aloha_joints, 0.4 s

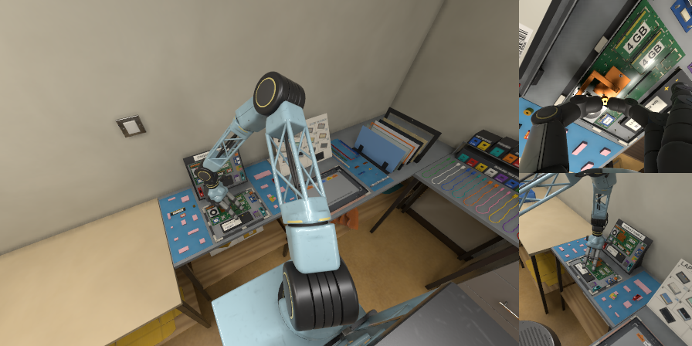R joints 20 57 38 110 -57 41 -163, 647 89 37, -7 -5 -100, -77 -63 8, 5, tips 0 -16 158, 30 114 166, 0 13 161, -30 113 166. Torso joints 564. Base. Camera 12 169 936, 62 -30 -72, -44 -90 0
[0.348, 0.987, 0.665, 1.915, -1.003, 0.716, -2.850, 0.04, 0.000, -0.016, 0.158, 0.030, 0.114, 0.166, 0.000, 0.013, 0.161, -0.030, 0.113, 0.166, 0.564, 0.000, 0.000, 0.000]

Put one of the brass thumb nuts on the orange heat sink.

[0.346, 0.989, 0.660, 1.916, -1.008, 0.711, -2.845, 0.00, 0.000, -0.013, 0.157, 0.030, 0.114, 0.166, 0.000, 0.009, 0.159, -0.030, 0.113, 0.166, 0.564, 0.000, 0.000, 0.000]
